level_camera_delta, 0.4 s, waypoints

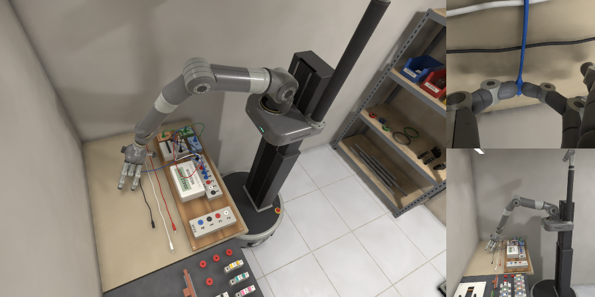R -368 1064 694, -41 87 -27, 28 -16 -95, 4, tips 0 -17 158, 30 98 175, 0 11 161, -30 103 173. Base. Camera 1952, 8 76 64, 99 -11 0

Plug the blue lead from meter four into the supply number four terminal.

R500498501500500500496t500505497i500497501m500493497r500505496 B500500500
